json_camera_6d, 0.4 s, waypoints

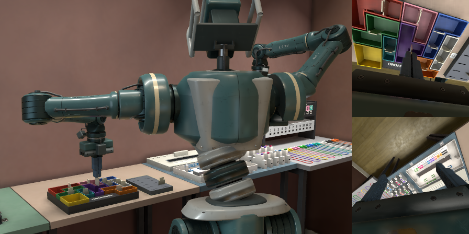R 335 -52 1702, 0 99 15, -97 3 -24, 110. L -282 203 1516, 0 99 15, 80 -9 60, 1. Base. Camera 516, 0 -99 -15
{"right": {"position": [0.335, -0.052, 1.702], "rotation": [0.240, 0.144, -0.960, -0.971, 0.033, -0.238], "gripper": 0.110}, "left": {"position": [-0.282, 0.203, 1.516], "rotation": [-0.605, -0.120, 0.787, 0.796, -0.088, 0.599], "gripper": 0.001}, "base": [0.000, 0.000, 0.000]}

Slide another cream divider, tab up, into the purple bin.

{"right": {"position": [0.335, -0.052, 1.701], "rotation": [0.241, 0.145, -0.960, -0.971, 0.033, -0.238], "gripper": 0.110}, "left": {"position": [-0.282, 0.207, 1.518], "rotation": [-0.606, -0.122, 0.786, 0.795, -0.088, 0.600], "gripper": 0.000}, "base": [0.000, 0.000, 0.000]}
